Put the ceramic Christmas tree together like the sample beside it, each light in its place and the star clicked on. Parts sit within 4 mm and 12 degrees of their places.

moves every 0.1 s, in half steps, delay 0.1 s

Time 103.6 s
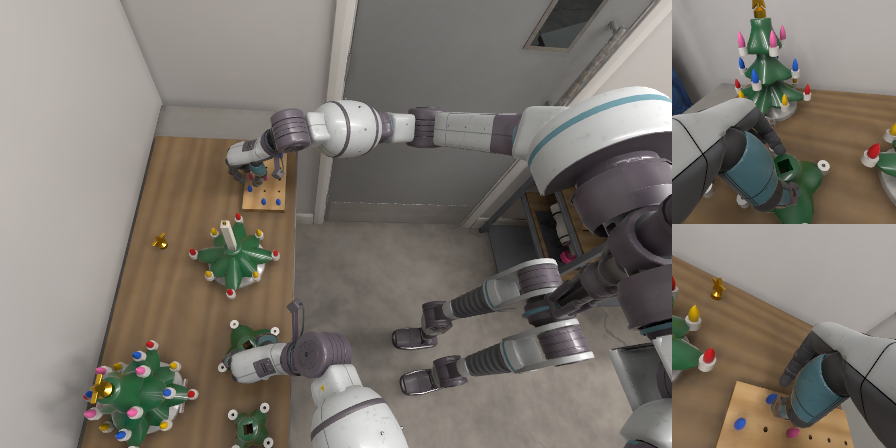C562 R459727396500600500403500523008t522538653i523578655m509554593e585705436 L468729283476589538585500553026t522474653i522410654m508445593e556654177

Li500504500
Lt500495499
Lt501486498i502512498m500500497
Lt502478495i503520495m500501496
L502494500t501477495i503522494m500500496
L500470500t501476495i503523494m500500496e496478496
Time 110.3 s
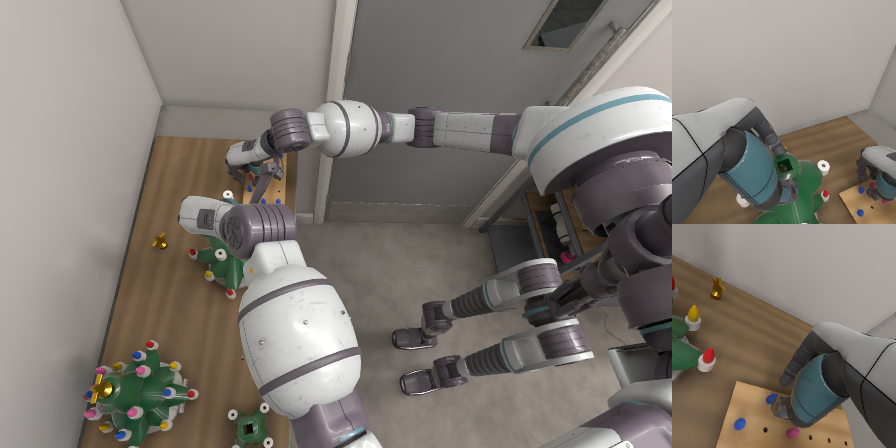C562 R459727397500600500403500523008t522538653i523578655m509554593e585705436 L454675340503589545600499496022t521471653i522413655m509445579e531627211

hold
L500516500e500504500
L500536500e500514500
L500554500e500528500
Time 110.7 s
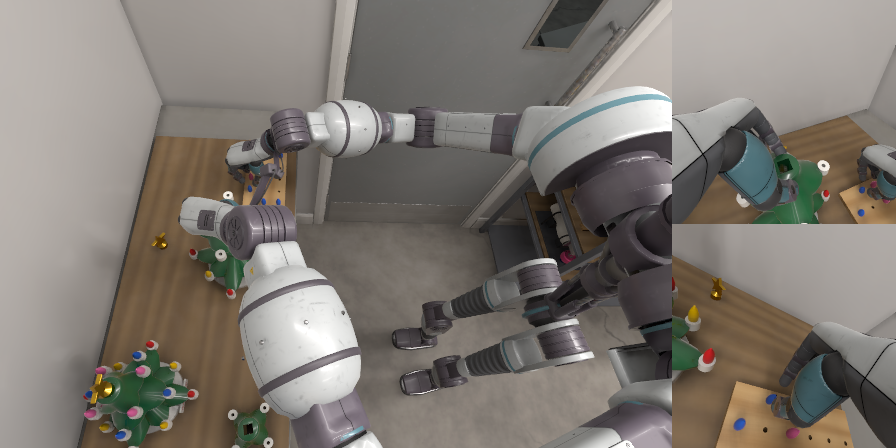C562 R459727396500600500403500523008t522538653i523578655m509554593e585705436 L454676340503589545600499496022t521471653i522413655m509445579e531627211

L500562500e502536500
L500570500e502540502
L500570500e504540502
L502566500e504538502
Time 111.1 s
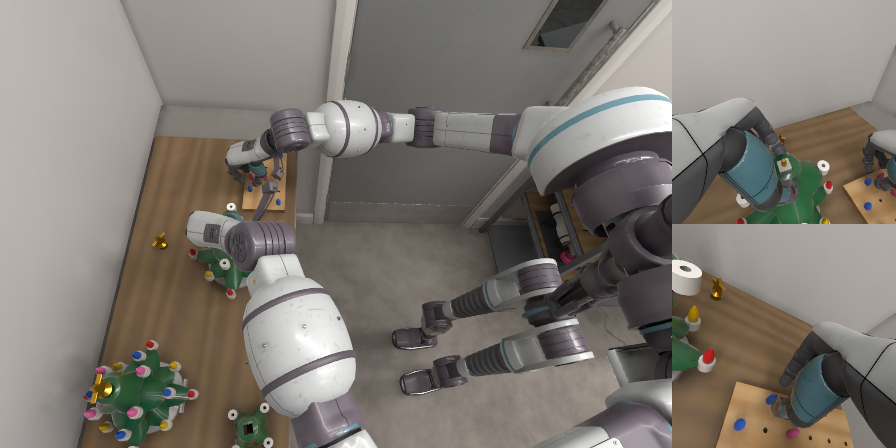C562 R459727396500600500403500523008t522538653i523578655m509554593e585705436 L453689340503589545600499495022t521471653i522413655m509445579e531634211

L500554500e504530502
L500542498e502524502
L500530500e502518502
Le502508500
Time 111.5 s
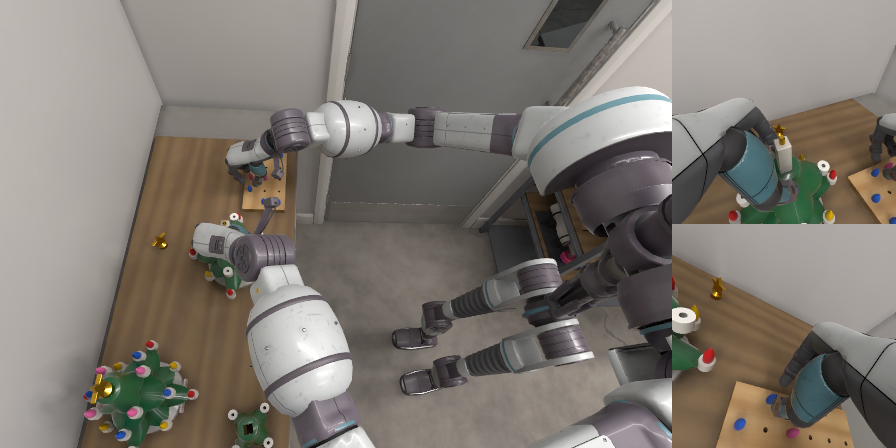C562 R459727396500600500403500523008t522538653i523578655m509554593e585705436 L454702340503589545600499496022t521471653i522413655m509445579e532641212

L500500500
hold
hold
L500500500t503483496i503518496
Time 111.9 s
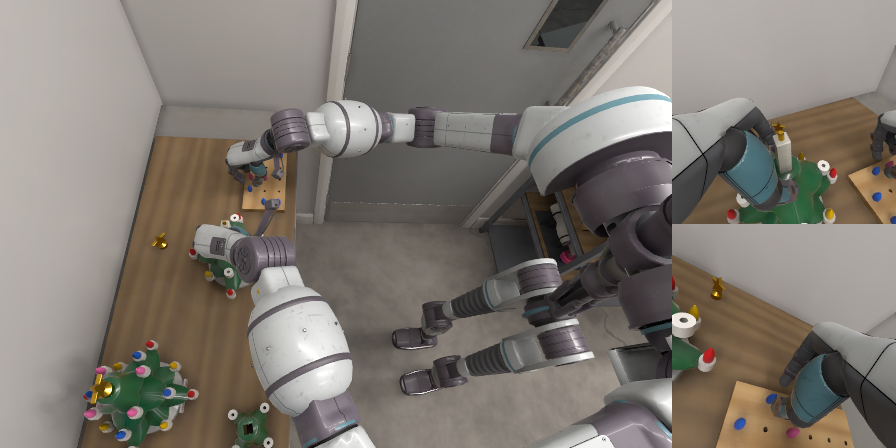C562 R459727397500600500403500523008t522538653i523578655m509554593e585705436 L454703340503589545600499496022t522472653i522413655m509445579e532642212

Lt501494499i501506499
Lt500501500i500499500
hold
Li500499500
Lt500501500
Lt500503500i500498500
Lt500507500i499494500m500501504
Lt500507500i499492500m500502508
Li499495500m500502509
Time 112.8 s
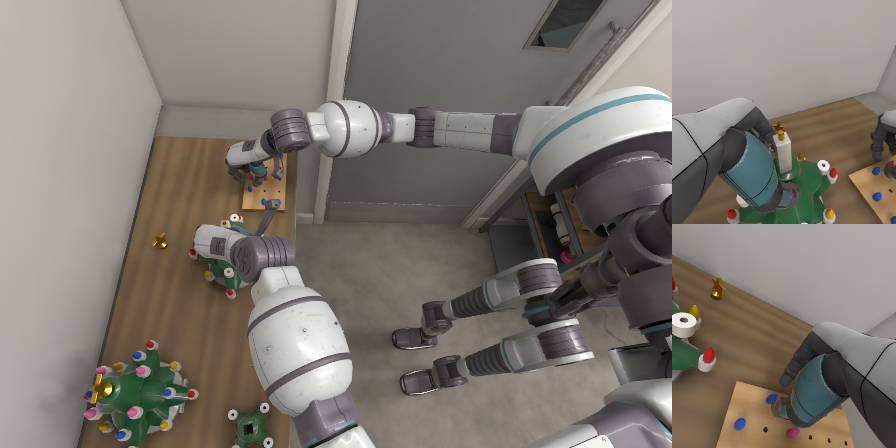C562 R459727396500600500403500523008t522538653i523578655m509554593e585705436 L454703340503589545600499496031t521478653i522407655m509445581e532642212

Lt500502500m499500508
Lm499499506
L500496498
R500504500 L499478490t500499500
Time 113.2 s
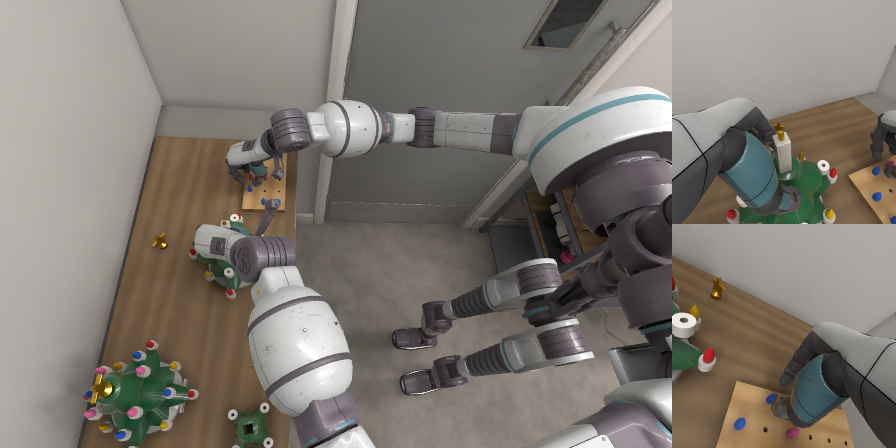C562 R459727396500600500403500523008t522538653i523578655m509554593e585705436 L454703340503589545600499496036t521481653i521403655m508446591e532642212

R500508500 L500464476m500500501
R500508500 L509476453e515480455
R502508498 L521504433m500500501e526494438
R502508498 L530526418e537510426
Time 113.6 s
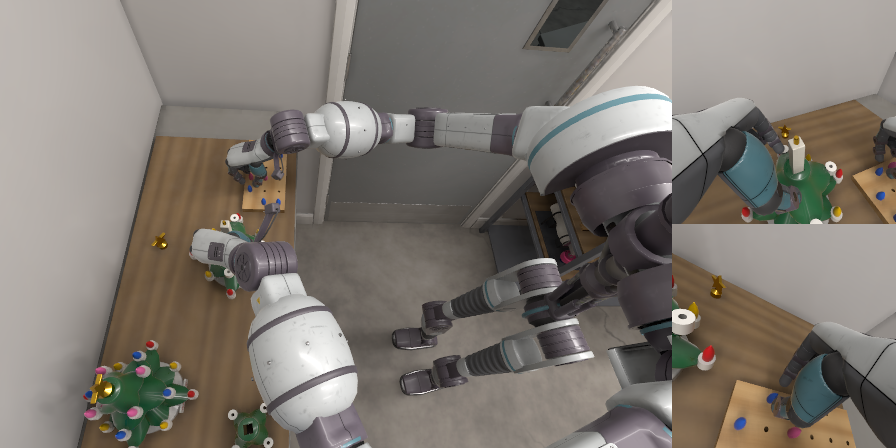C562 R459729397501600500403501523008t522538653i523578655m509554593e585706436 L455699333502589545600499496035t521480653i521403655m508446592e533639207

R500508498 L538534412e545514421
R500508500 L544536411e552514419
R500510500 L546530413e553510421
R500508502 L548522413494498500500e551500427
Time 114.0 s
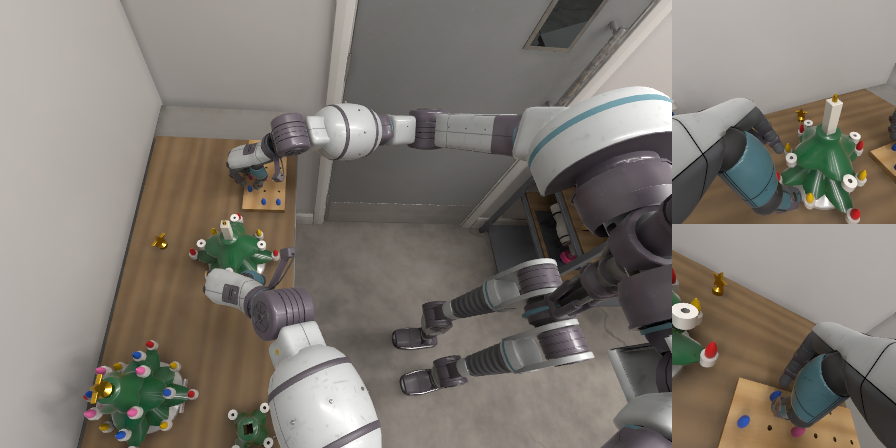C562 R459731396500600500403500523008t522538653i523578655m509554593e586706436 L463705314502589545600500496035t521480653i521403655m508446593e543642191

R500510500 L550520413486496499500e546490435
R500508500 L554514415480494501500e540480447
R500506500 L554506417474492500500
R500506502 L554502417474492500500
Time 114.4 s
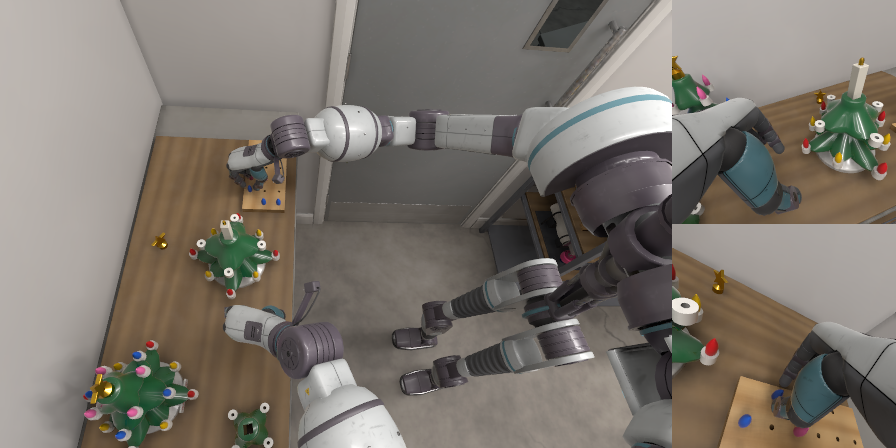C562 R459732396500600500403500523008t522538653i523578655m509554593e586707436 L475709296500593536600500500035t521480653i521403655m508446593e554641176

R500506502 L554498417478494501500e543474453
R500508500 L552498417486498499500e554476447
R500506498500502500500 L545494423e560482444
R502508500 L536496436498500498500e555490452
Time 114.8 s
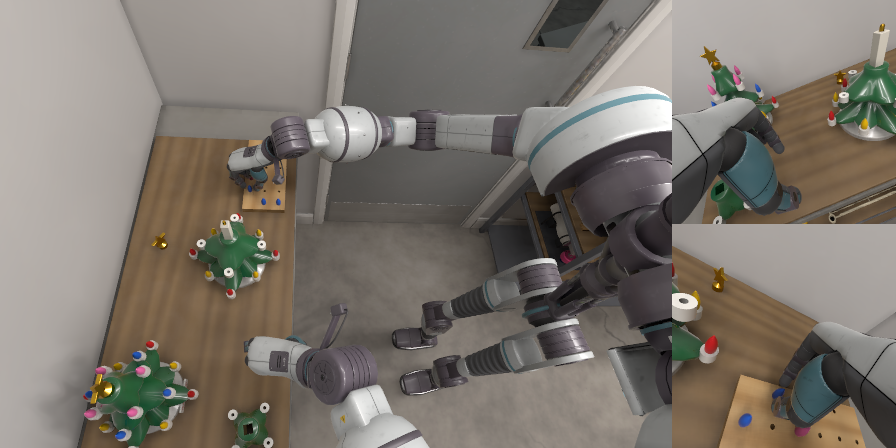C562 R459734397500600500403500523008t522538653i523578655m509554593e587707436 L485709280498597524600501503035t521480653i521403655m508446593e564636166

R500506500 L527496452e544492465
R498502502 L514496475
hold
L500502502
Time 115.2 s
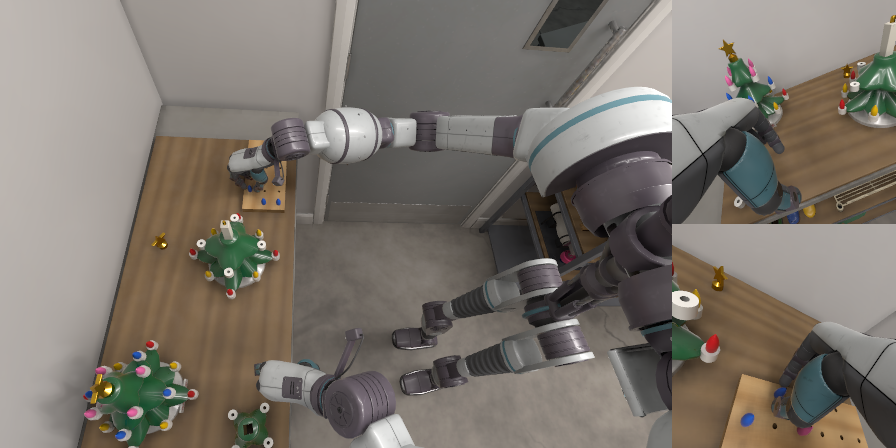C562 R459735396500600500403500524008t522538653i523578655m509554593e587708435 L491708269498597524600501503035t521480653i521403655m508446593e574635158

hold
hold
hold
hold
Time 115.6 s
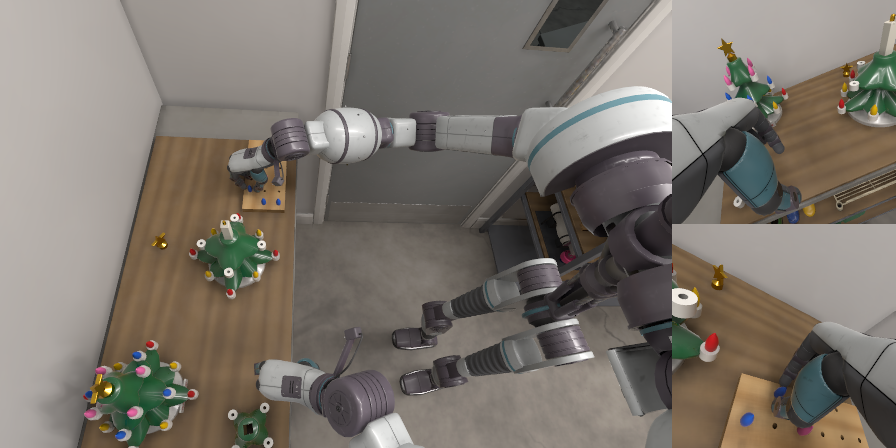C562 R459735397500600500403501524008t522538653i523578655m509554593e587708435 L491708269499597523600500503035t521480653i521403655m508446593e573635158

hold
R500500500
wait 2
Rt500504500i501495500
Rt500505500i501494500
Rt500505500i501493500
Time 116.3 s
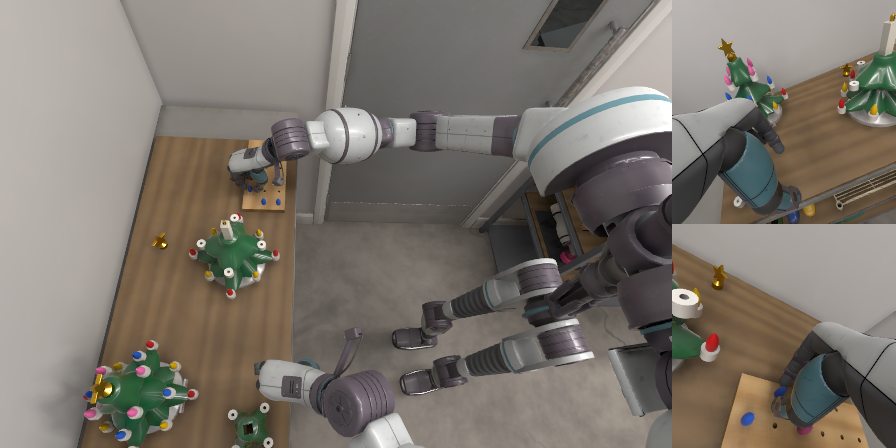C562 R459735396500600500403500524007t522539653i523577655m509554593e587708435 L491708269499597523600500503035t521480653i521403655m508446593e573635158

Rt500505500i501494500
Rt500502499i500496499
Rt500506498i501493497m500500498
Rt501510496i502489495m500499496
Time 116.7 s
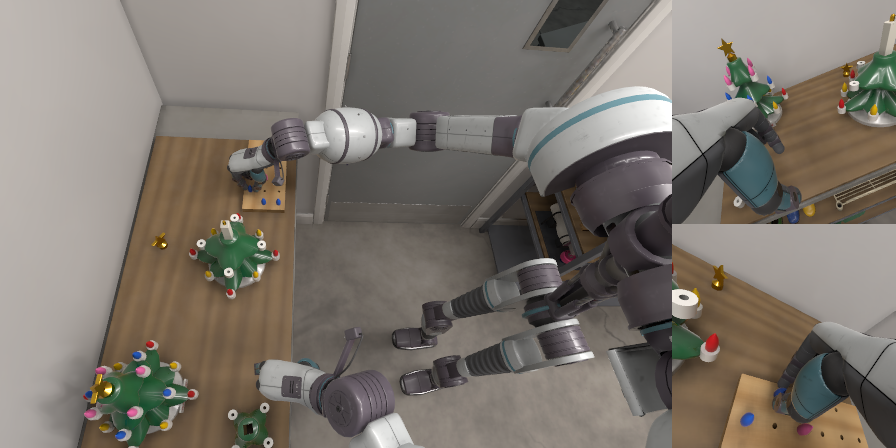C562 R459735396500600500403500524001t522542654i524572656m509554593e587708435 L491708269499597523600500503035t521480653i521403655m508446593e573634158

Rt501512496i502489496
R500492500m500500496
R500478500t501511497m500500496
R500464500m500500496
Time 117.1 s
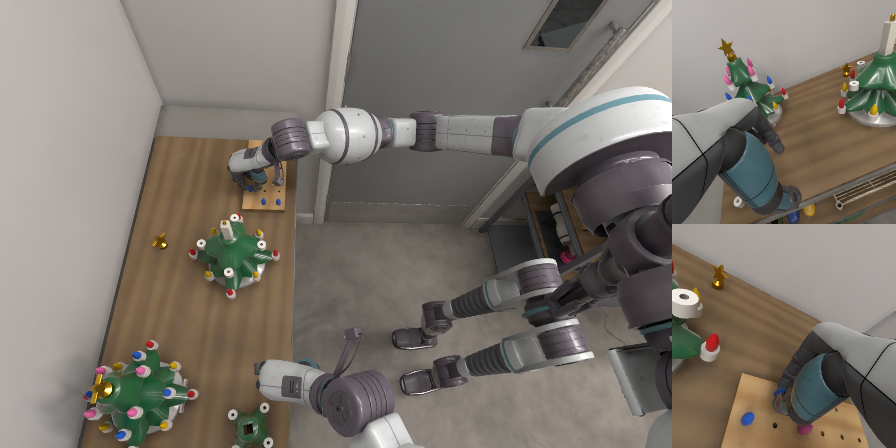C562 R459735396501600500403501524000t521543653i524571655m509553589e587708435 L491708269499597523600500503035t521480653i521403655m508446593e573635158

R498458498m500500496
R487450485500498500500
R466440464m500500496
R448440444500496498500
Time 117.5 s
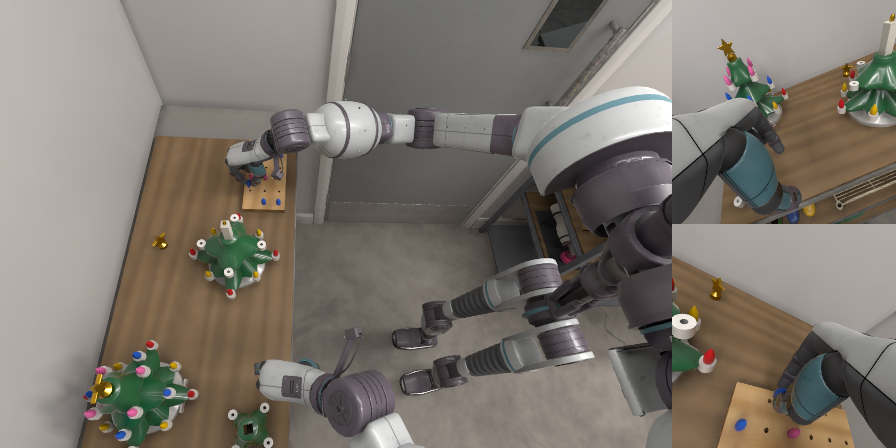C562 R459727396500600500403500524000t521543653i524571655m509554584e583705435 L491708269499597523600500503035t521480653i521403655m508446593e573635158

R438448434500494498500m500501497
R435456429500492500500
R437458428500492500500
R441458424500492500500m500501498
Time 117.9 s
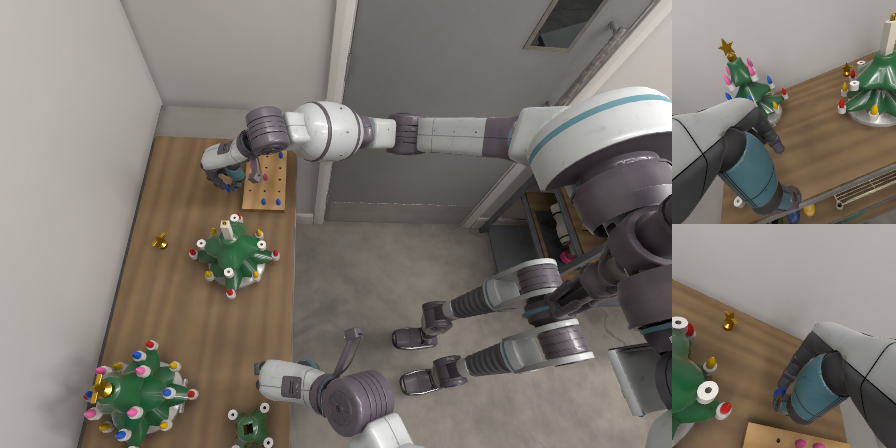C562 R447715384501600500402501520000t521543653i524571655m509554580e566703425 L491708269499597523600500503035t521480653i521403655m508446593e573635158

R447458420500490502500
R456460415500490502500
R466460412500492502500
R480462406500492502500
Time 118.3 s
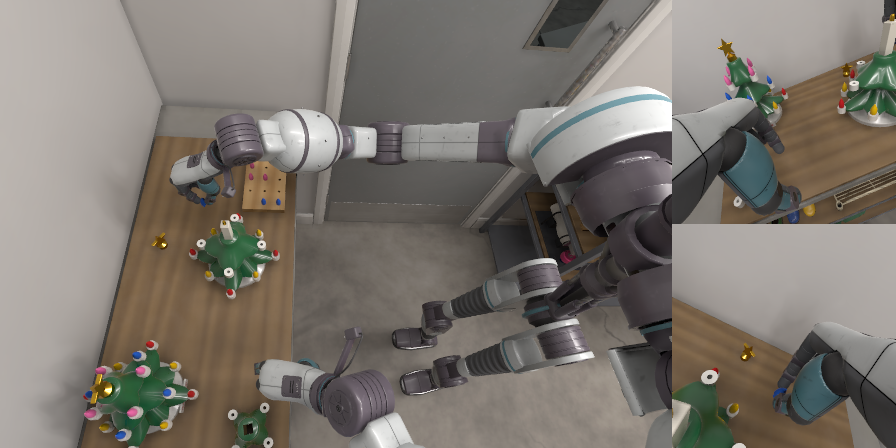C562 R435707367501600500401501513000t521543653i524571655m509556578e551698412 L491708269499597523600500503035t521480653i521403655m508446593e573635158

R498464406500492502500
R520468407500492500500e476494462
R540472410498492500500
R558482418498490500500
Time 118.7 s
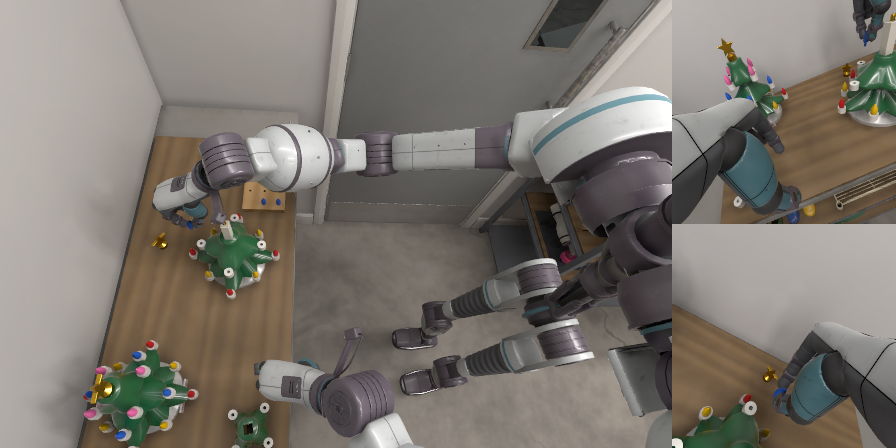C562 R434698345501600500400501507000t521543653i524571655m509556578e543696402 L491708269499597523600500503035t521480653i521403655m508446593e573635158

R571496427500490500500
R576510439500492500500
R571524451500492498500
R554536468500494498500
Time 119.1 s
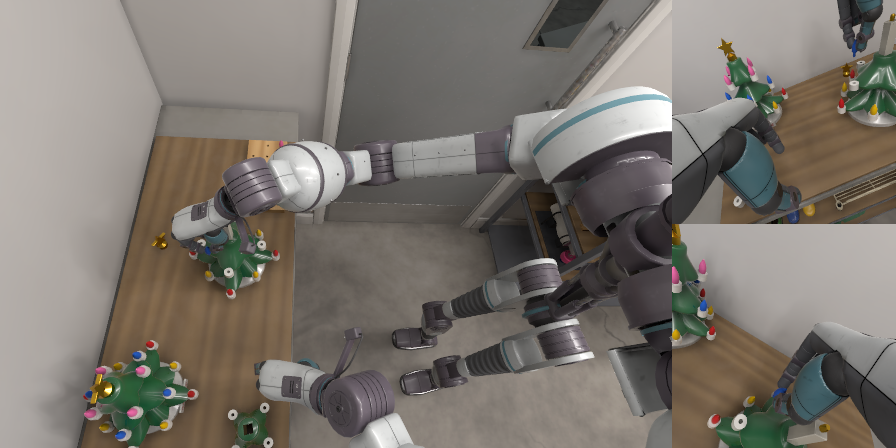C562 R448696329500600500400500500000t521543653i524571655m509556578e545701397 L491708269499597523600500503035t521480653i521403655m508446593e573634158

R531544482500496498500
R513538493
R502518500
hold
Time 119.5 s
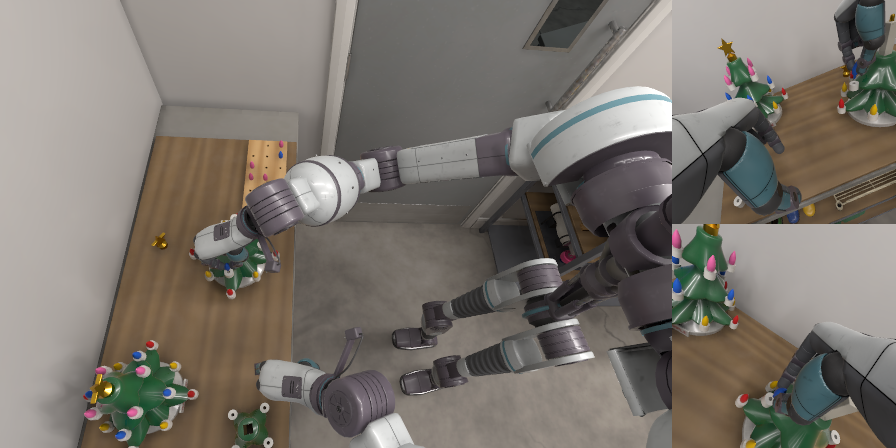C562 R456704324500600500400500497000t521543653i524571655m509556578e551706398 L491708269499597523600500503035t521480653i521403655m508446593e573635158

R500500500
Rt502511497
hold
hold
R498500502
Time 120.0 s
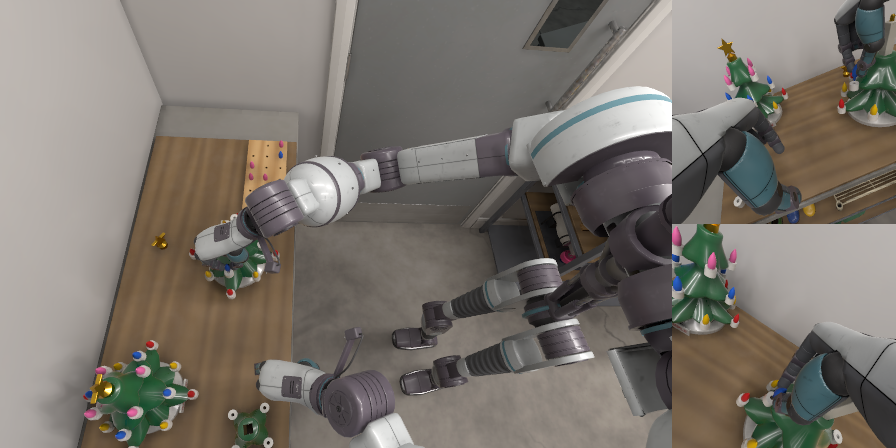C562 R456704324501600500400501497000t521543653i524571655m509556578e551706398 L491708269499597523600500503035t521480653i521403655m508446593e573634158

hold
hold
hold
R500502500
R498508500
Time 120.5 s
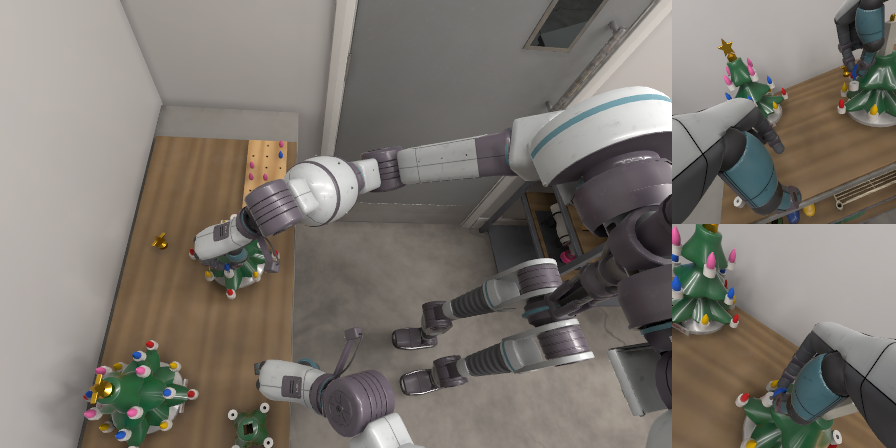C562 R455704324501600500400501497000t522543653i524572655m509556578e551706398 L491708269499597523600500503035t521480653i521403655m508446593e573634158

R498510500
R498510500
R500510500
R500510500
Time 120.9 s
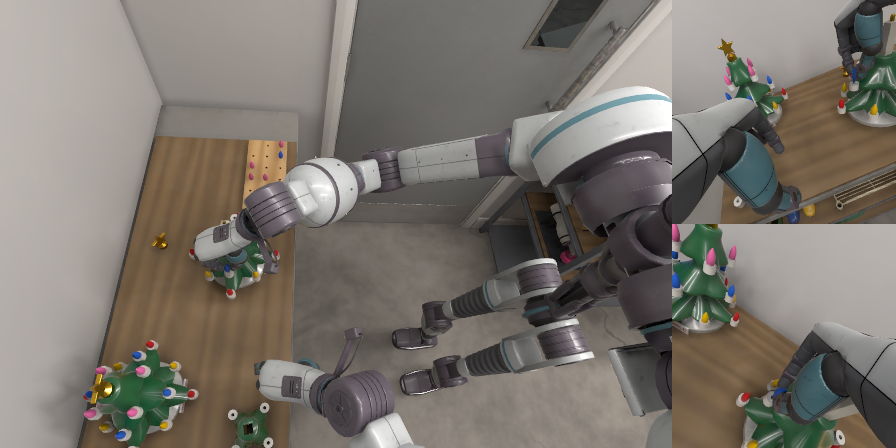C562 R455706324501600500400501497000t522543653i524572655m509556578e551707398 L491708269499597523600500503035t521480653i521403655m508446593e573634158

R500510500
R500510500
R500510500
R500510500
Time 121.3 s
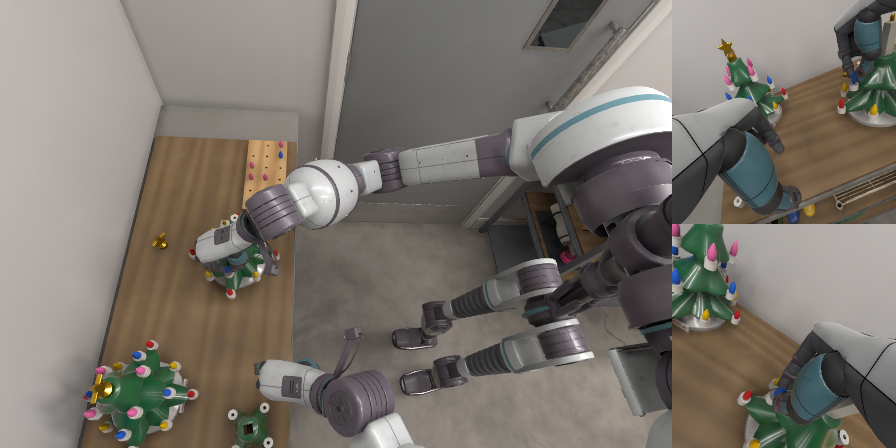C562 R455709324501600500400501497000t522543653i524572655m509556578e552708398 L491708269499597523600500503035t521480653i521403655m508446593e573634158

R500508500
hold
hold
Rt502508498i501492498
Rt500503499i500497499
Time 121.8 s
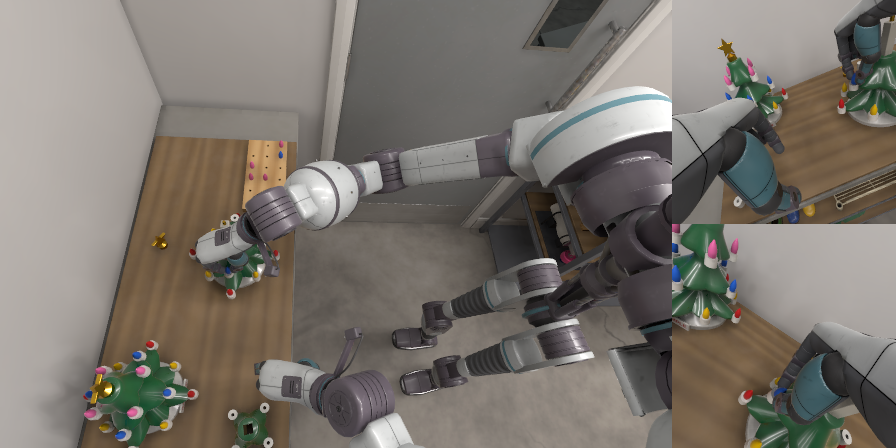C562 R455710324501600500400501497000t522543653i524572655m509556578e553708398 L491708269499597523600500503035t521480653i521403655m508446593e573634158

Rt500499500i500500499
Ri500501500
Rt500499500
Rt500499500i500501500
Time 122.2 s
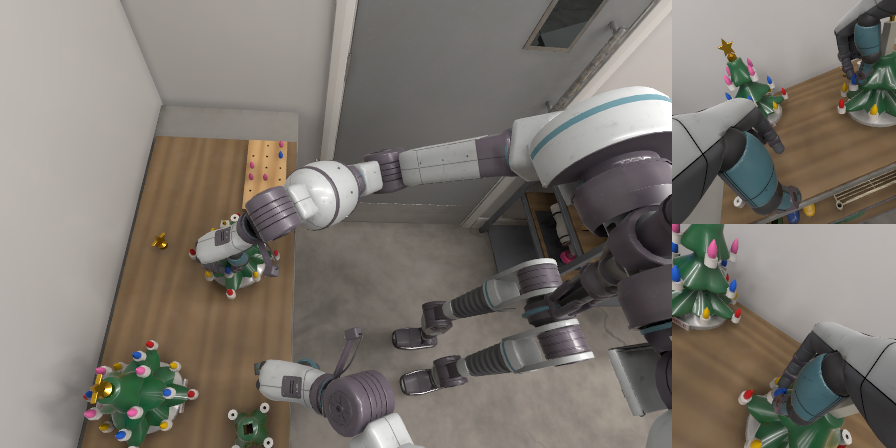C562 R455710324501600500400501497003t521541653i524573655m509556578e553708398 L491708269499597523600500503035t521480653i521403655m508446593e573634158

Rt500497500i500502500
Rt500496500i500503500
Rt500498500m500500502
Ri499502500m500499506
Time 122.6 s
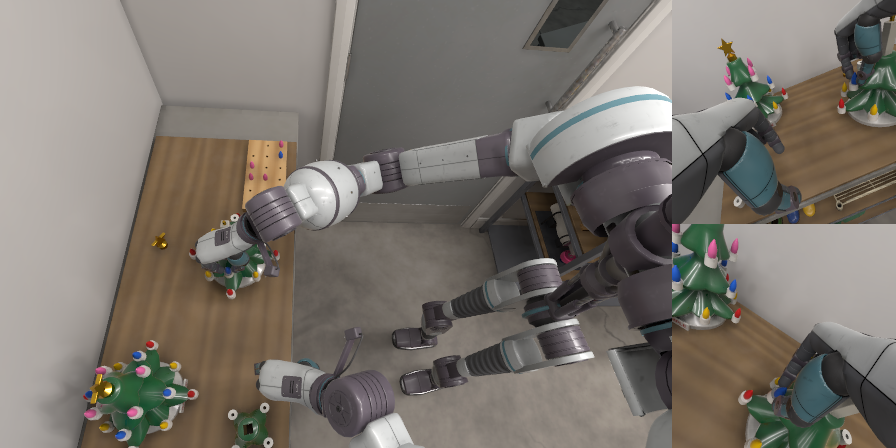C562 R455710324501600500400501497006t521539653i524575655m509556578e553708398 L491708269499597523600500503035t521480653i521403655m508446593e573634158

R500496500m500499505
R500474500m500499508
R506454502500498500500i500501500m500500506e484482507
R537456513500488500500m499501505
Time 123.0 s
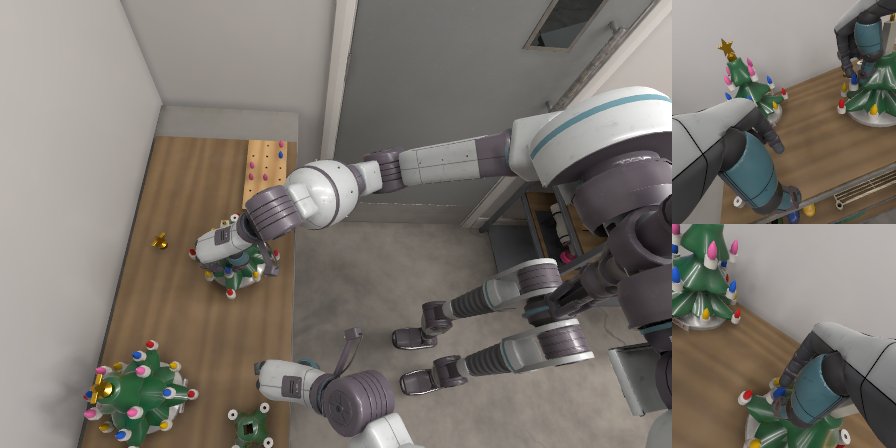C562 R455708324501600500400501497007t521538653i523577655m509554585e552707398 L491708269499597523600500503035t521480653i521403655m508446593e573635158

R570472525500478500500m499500503
R589492542500472500500m500500503
R592506556498470500500
R579522571498470498500m500500502
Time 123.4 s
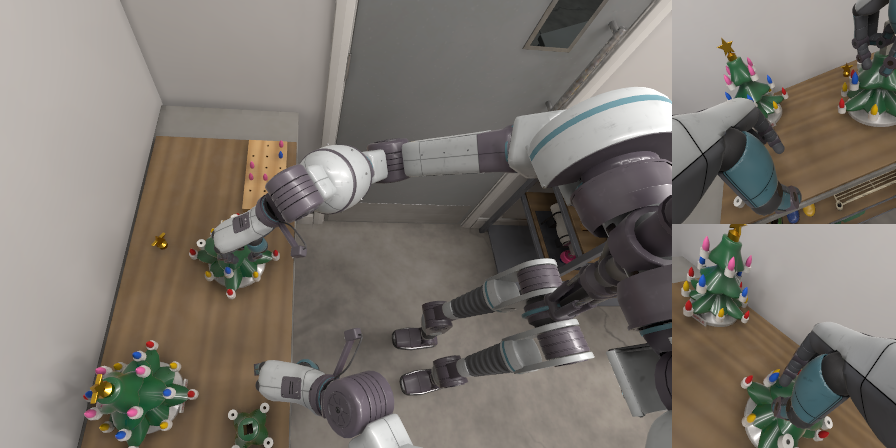C562 R467701329500600500401500484008t521538653i523578655m508554590e557707408 L491708269499597524600500503035t521480653i521403655m508446593e573635158

R561532582500470498500
R538538593500470498500m500500501
R517540599500470498500
R497542602500470498500
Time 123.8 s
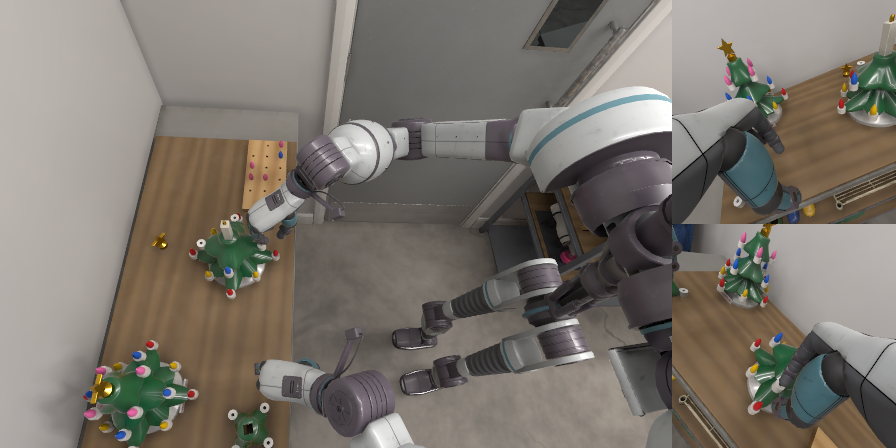C562 R481707346499600500407500462008t521538653i523578655m509554592e575706429 L491708269499597524600500503035t521480653i521403655m508446593e573635158

R481542601500470498500
R469542598498472498500
R462542594498472500500
R460542588500472500500
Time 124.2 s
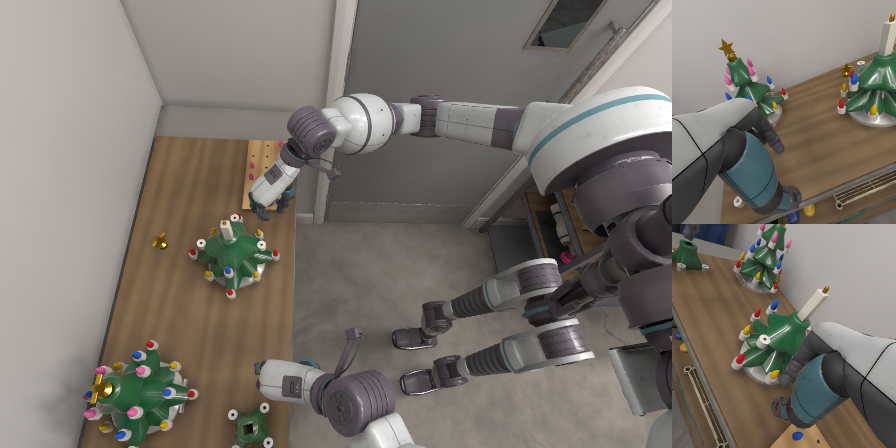C562 R478716368500600500418500443008t521538653i523578655m509554593e586699443 L491708269499597523600501503035t521480653i521403655m508446593e573635158

R463538580500474500500
R470536560500482500500
R481536537500488500500
R493522516502494500500
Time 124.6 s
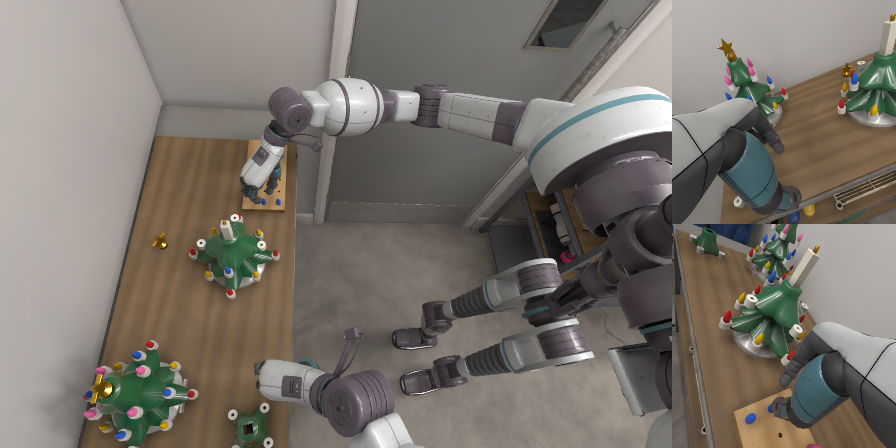C562 R470724384500600499430500429008t521538653i523578655m509554593e587695447 L491708269499597523600500503035t521480653i521403655m508446593e573634158

R498506504
hold
hold
R502518498
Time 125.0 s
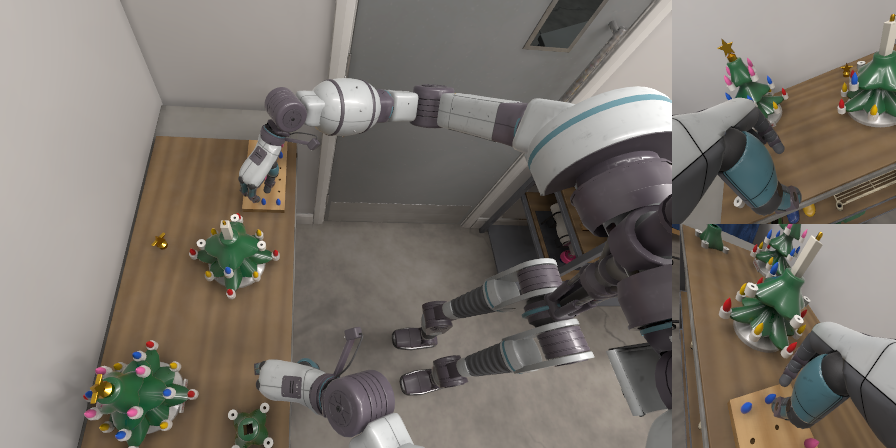C562 R469727386500600500432500427008t521538653i523578655m509554593e586695447 L491708269499597523600500503035t521480653i521403655m508446593e573634158

R502534498
R502540498
R500530500
R500516500
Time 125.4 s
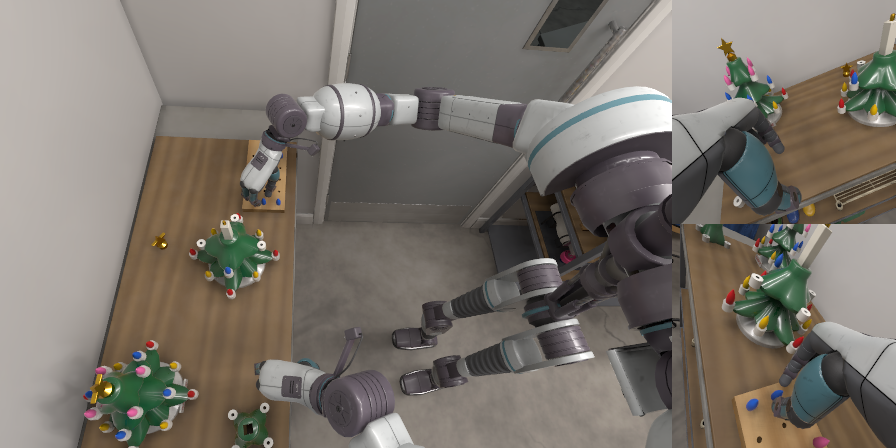C562 R469733386501600500431500427008t521538653i523578655m509554593e588697446 L491708269499597523600500503035t521480653i521403655m508446593e573635158

hold
hold
Rt500501500i500497500
Rt500504500i501494500
hold
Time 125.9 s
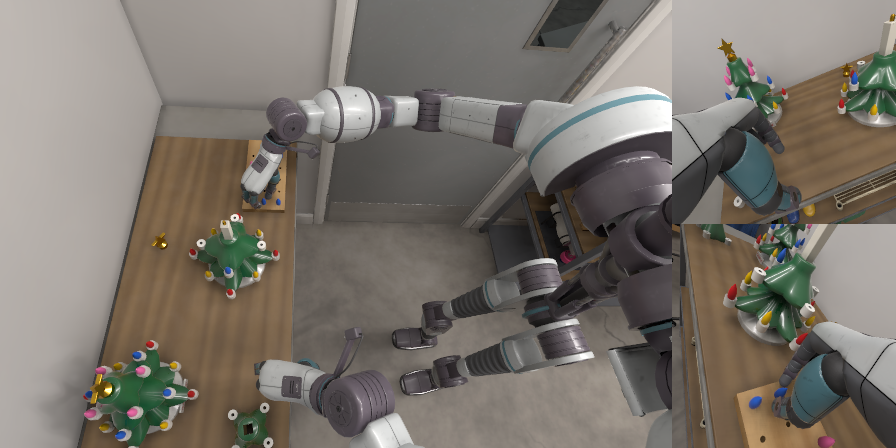C562 R469735386500600500431500427007t521538653i523578655m509554593e588697446 L491708269499597523600500503035t521480653i521403655m508446593e573634158

Rt500504500i501494500
Rt500504500i500494500
Rt500502500i500496499
Rt501506498i501493497m500500497
